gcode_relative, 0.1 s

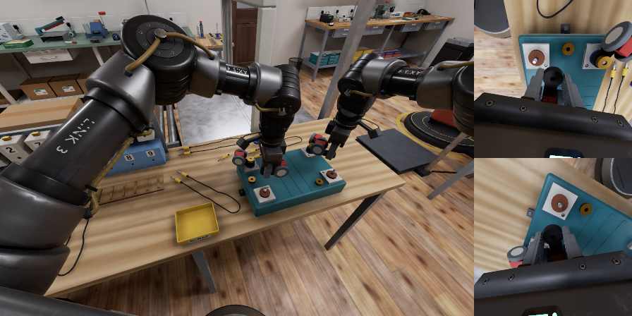R 662 -240 151, 0 0 -100, -90 44 0, 33. L 545 -14 150, 0 0 -100, 97 24 0, 33. Base. Camera 130 14 602, 70 11 -70, 16 -99 0

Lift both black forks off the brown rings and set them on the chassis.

T1 G91 G1 X5.0 Y3.4 Z-8.4 A0.0 B-0.2 C8.6 S22.7
T2 G91 G1 X7.7 Y1.1 Z-13.1 A-0.2 B-0.1 C-0.5 S0.0
